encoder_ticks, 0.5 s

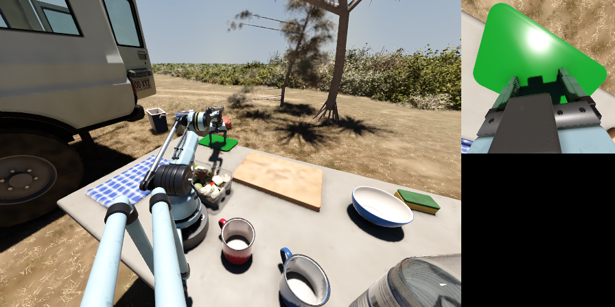R joints -62 71 103 4 79 -18, 277 556 27, 4 20 -98, 99 -17 0, 85. Camera 31 -356 489, 30 80 -52, 94 -35 0
1340,2851,3221,2090,2944,1838,85

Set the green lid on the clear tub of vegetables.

1387,2788,3207,2180,2910,1843,94
